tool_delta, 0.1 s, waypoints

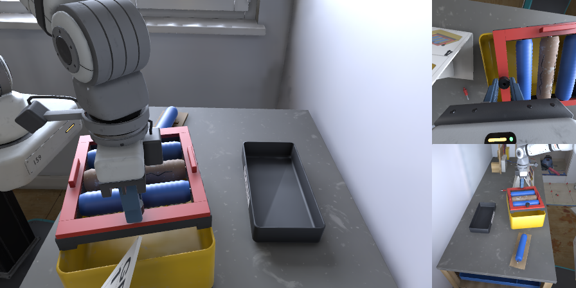R -105 314 296, 0 100 1, -20 -1 98, 24. Camera 482, 1 58 82, 100 -3 0

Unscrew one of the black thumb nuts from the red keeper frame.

R500500500500500499476
